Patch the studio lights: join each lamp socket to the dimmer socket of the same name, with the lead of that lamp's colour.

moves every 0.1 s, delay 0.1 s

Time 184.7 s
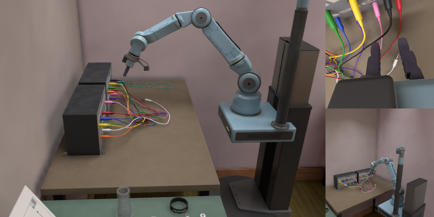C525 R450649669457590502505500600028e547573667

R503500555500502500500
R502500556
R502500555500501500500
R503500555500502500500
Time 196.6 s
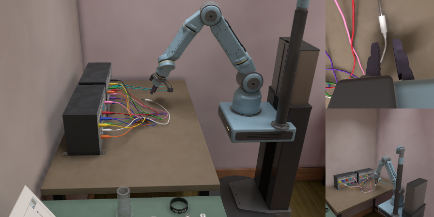C525 R486674666462590519545500589019e556564647

R492518502
R489524504
R489525505
R490521505
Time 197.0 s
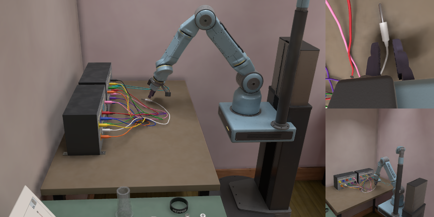C525 R482683667462590519545500589019e548571646

R493516503500500500480
R497507503
R500502503
R501500503
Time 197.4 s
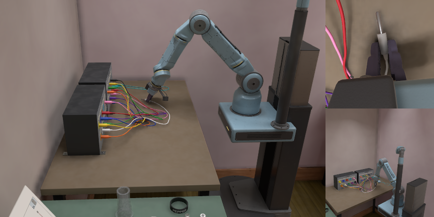C525 R480688668462590519545500589012e544574646

R501500501
hold
hold
hold
R505490498
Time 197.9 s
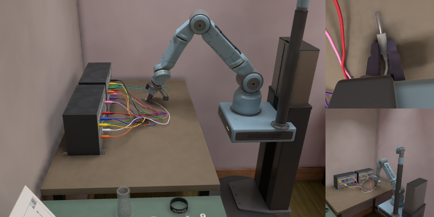C525 R480688669462590519545500589011e544574646

R510478496
R515465493
R518457490
R520452489
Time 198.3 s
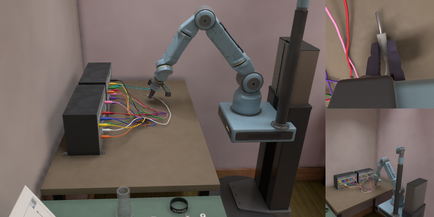C525 R484679667462590519545500589011e552567647

R520450490e547472510
R513452494500498500500e542478513
R504455498500496500500e533485513
R483471507500492499500
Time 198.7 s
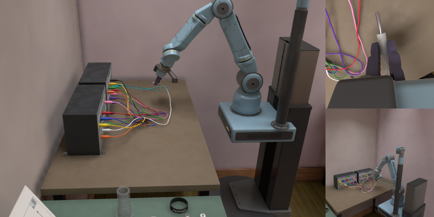C525 R492655663461590519543500590011e574554651

R463487516500487499500
R452498523500485499500
R451500524500485500500
R449500524499485500500
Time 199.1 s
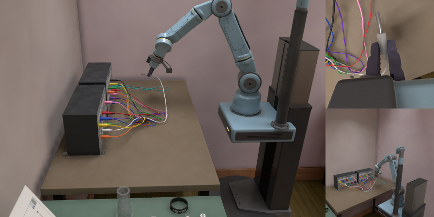C525 R479649669460591513529499596011e568557659

R449501523499485500500
R450501523500485500500
R452503522500485500500
R459510517500489500500
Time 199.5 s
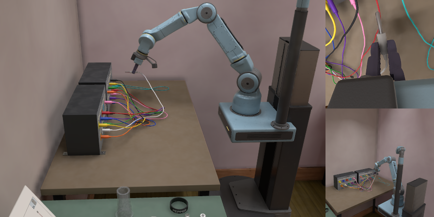C525 R458649679459591503506500600011e553569674

R467518512500493500500
R477522505
R486520501
R495511500
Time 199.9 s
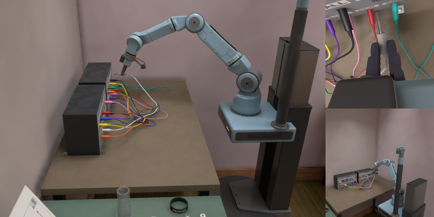C525 R443656685460591498494500600011e541583680

R499504499
hold
hold
R499500501
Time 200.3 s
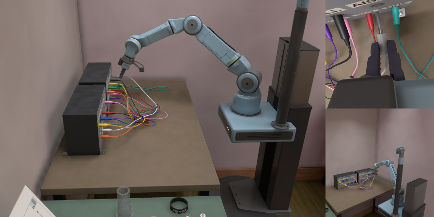C525 R442659685459591498495500600011e540585680

R498500502500501501500
R497500501
R496500500
R494500500
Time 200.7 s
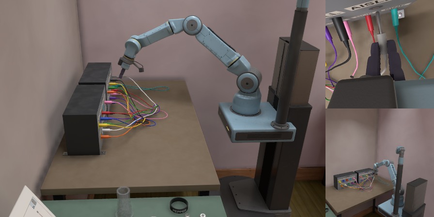C525 R441659685458591498496500600011e539585680

R492500500
R489500499
R486501499
R484500499
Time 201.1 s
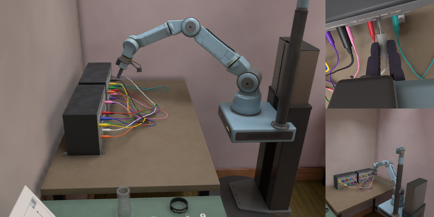C525 R438659685459591498496500600011e537588680

R483500499
R483500499
R485501499
hold
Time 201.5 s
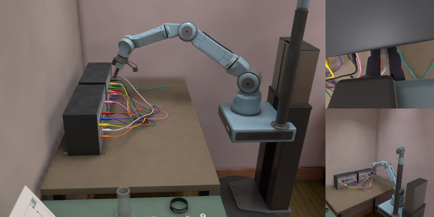C525 R433659685460592498496500600011e533593679

hold
R487501499501499503500
hold
R491501499
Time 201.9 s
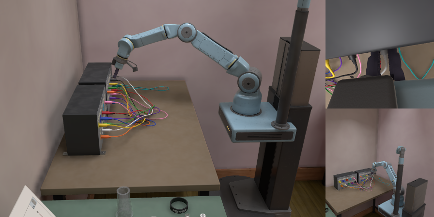C525 R433659685461592498496500600011e532594678

R498501500500499503510
R500500500500499503508
hold
hold
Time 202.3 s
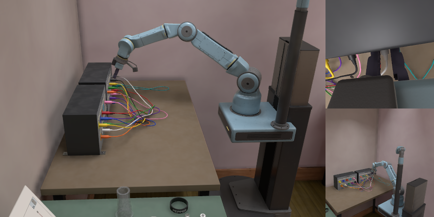C525 R433659685460591498495500600019e533593679

hold
hold
R500500500
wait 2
R504491499
R509481500500501500500
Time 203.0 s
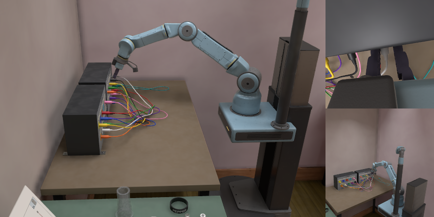C525 R433658685459591498495500600019e534591679

R516477513500502500500
R519480528500504500500e519483515
R520489542500506500500
R519496548500507501500
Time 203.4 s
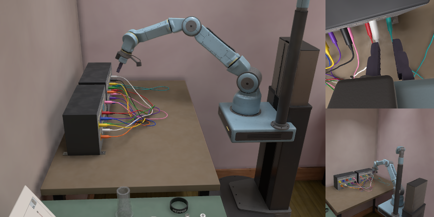C525 R439650691458591500498499600019e540585681

R518500550500508501500
R517501550500508500500
R513506547500507500500
R508514544500507500500
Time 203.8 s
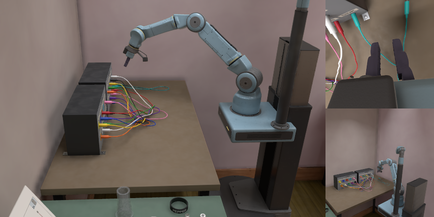C525 R448649714458591505511499599019e547584692

R498526530
R488536515
R482540505
R482538502
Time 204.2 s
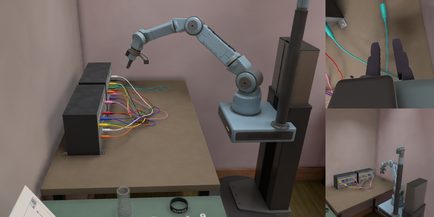C525 R446662726458591507516500599019e541594697

R486531502500500501500
R490522502
R495510501
hold
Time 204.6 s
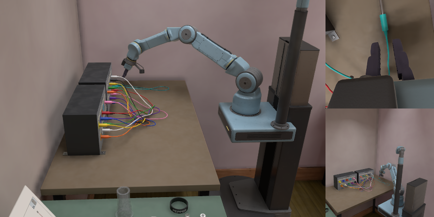C525 R441673727458590507516500599019e537602698

hold
hold
R496509500
R493518501
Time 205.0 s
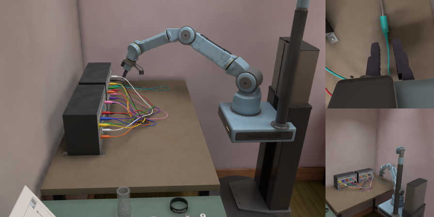C525 R440675727457590507516500599019e535603698

R490525502
R489524503
R490521502
R493515501500500500480
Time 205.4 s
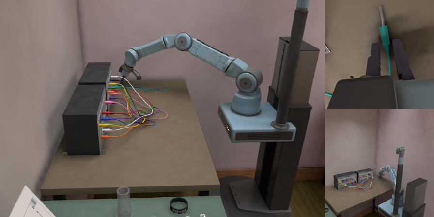C525 R436684727458590507516500599019e532611699

R497508502
R499503503
hold
R500499501
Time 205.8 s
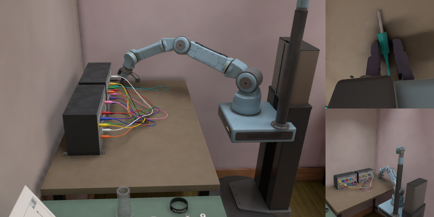C525 R435687728458590507516500599019e530616699

hold
hold
hold
hold
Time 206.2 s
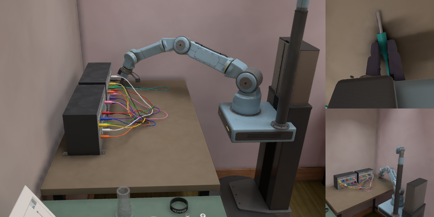C525 R435687729458590507516500599011e530616699

hold
R505490499
R510478498
R516464498
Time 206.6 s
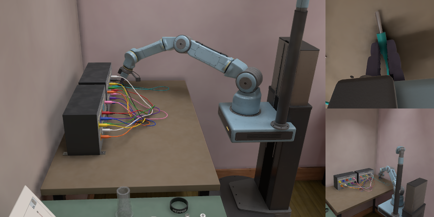C525 R437683728457590507516500599011e532611699

R520457497
R523452497
R523450495e525460497
R522452490500500499500e525462494
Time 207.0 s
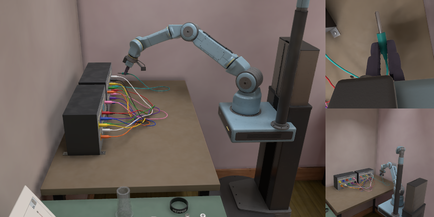C525 R446663726457590507516500599011e542593698

R520458483
R514471468500499500500
R507485454500498500500
R502495446500497499500
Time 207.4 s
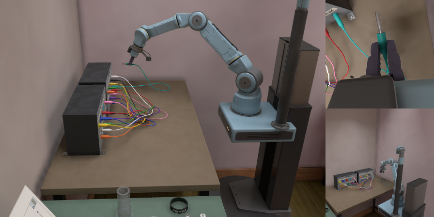C525 R452650716457590507515500599011e549582693

R501499446500497499500
R501501447500498500500
R501500445500498500500
R500500445500497500500
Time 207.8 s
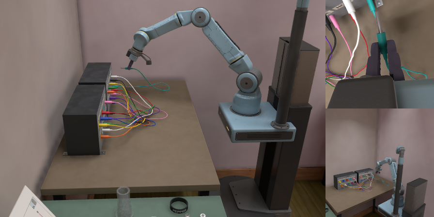C525 R452649689458590505511499599011e550573678

R500500446500497500500
R500500446500498499500
R500500445500498499500
R501500446500498500500
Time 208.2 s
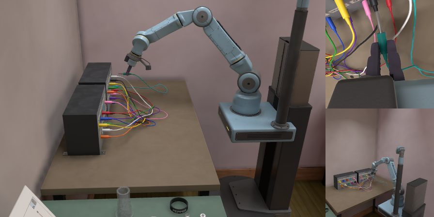C525 R452649668458591504508499600011e549571668

R501500445500497500500
R500500446500497500500
R500501446
R501500446500498500500e496503476
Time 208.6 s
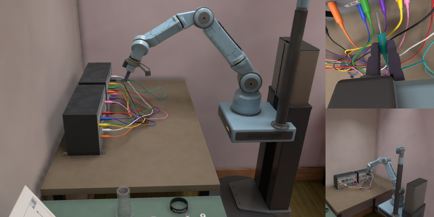C525 R452649645458591502504499600011e548570656

R501500445500497500500
R500500446500497500500
R500500445500497500500
R500500445
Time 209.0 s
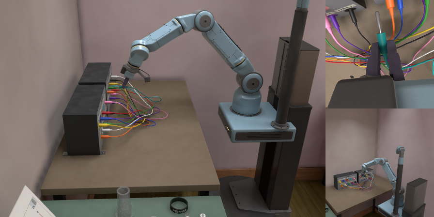C525 R452649617458591500499499600011e546573641

R500500446500498500500
R501500445499497500500
R500502447
R495510454500498500500
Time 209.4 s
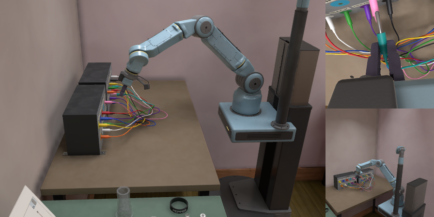C525 R452650594458591499496500600011e543578629

R492518464
R490522481500499500500
R491519493
R494511499
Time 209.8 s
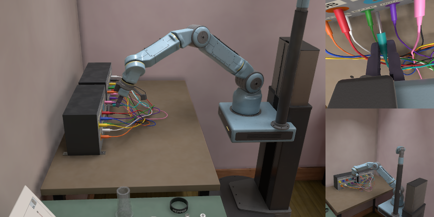C525 R449657584458591498495499600011e539585622

hold
hold
hold
hold
hold
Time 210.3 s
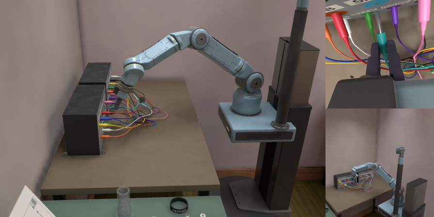C525 R448659584458591498495499600011e538587621

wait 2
R497500500500501500500
R493500500
R491500500
R490500500
R488500499
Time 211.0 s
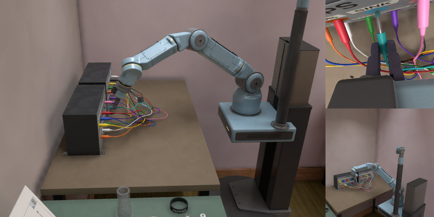C525 R445659584458591499495499600011e536590621

R486500499
R484500499
R482500499
R482500499
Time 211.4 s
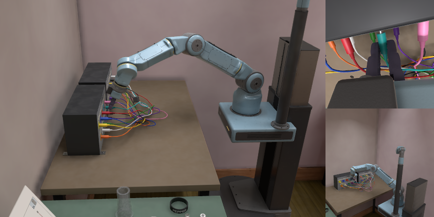C525 R440658583460591499496499600011e532597619

R485501499
R488500499
hold
hold
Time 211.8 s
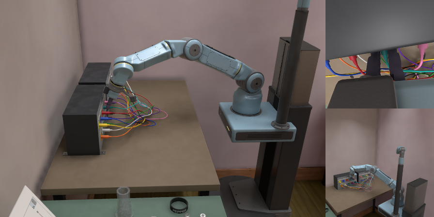C525 R438658583461592499496499600012e530600619

R490501500
R491501500
R495501500
R500501500499500503510
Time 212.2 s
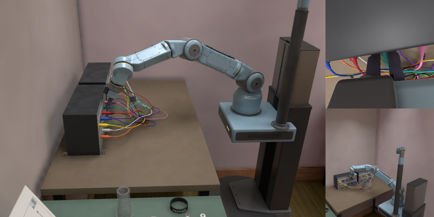C525 R438658583460592499496499600011e531599619

R500501500499500502509
hold
hold
hold
hold
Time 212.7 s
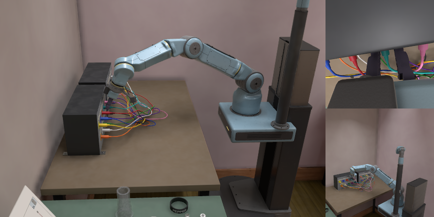C525 R438659583458591498496500600020e531598620

R504491500
R509481499501500500530
R519473501
R529472503
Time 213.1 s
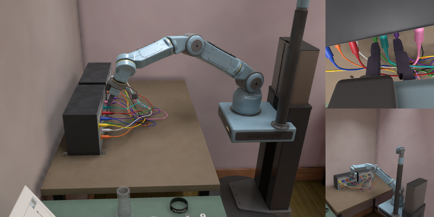C525 R440653583458591499496499600023e533595620

R540478505
R548488504
R550495504e534463512
R549495504
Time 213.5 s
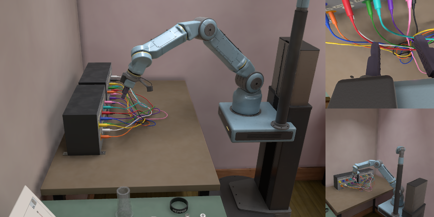C525 R459646585458591499496499600050e546577623

R547495504
R544496503
R535498503
R523498502
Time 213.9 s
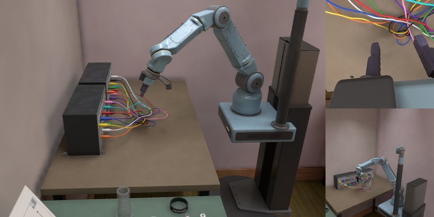C525 R478644586458591499496500600050e561564627

R511499501
hold
hold
hold
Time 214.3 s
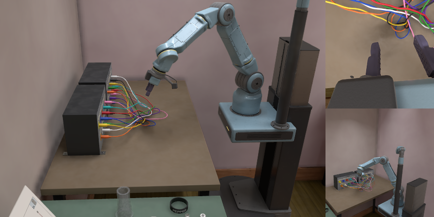C525 R483643586458591499496499600050e566561628

hold
hold
hold
hold
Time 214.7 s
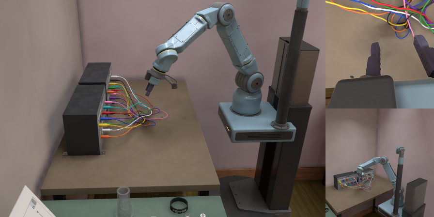C525 R483643586458591499496499600050e565562628

hold
hold
hold
hold
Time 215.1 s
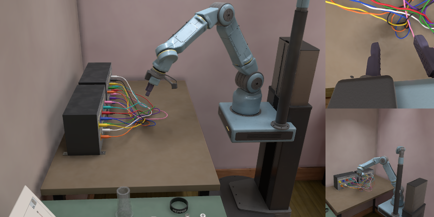C525 R483643586458591499496499600050e565562628

done
